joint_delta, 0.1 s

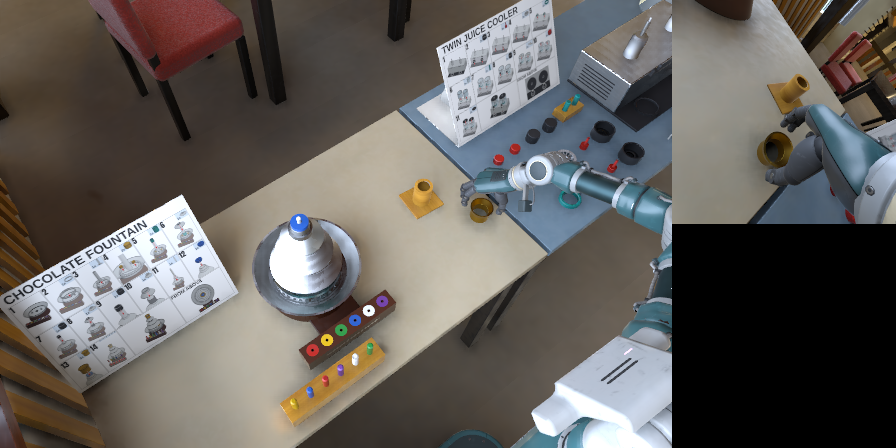R joints 85 73 -107 78 118 -36 -41, 558 -418 51, -1 0 -100, 87 50 0, 73, tips 15 3 125, 24 90 125, 6 90 125, -10 40 66, -21 39 60. Torso joints 606. Base. Camera 161 302 1222, 43 -28 -86, -59 -81 -3

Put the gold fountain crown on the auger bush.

R476494504491513518482480t500511500i500487500m500488500r500500500l500500500 B500500500
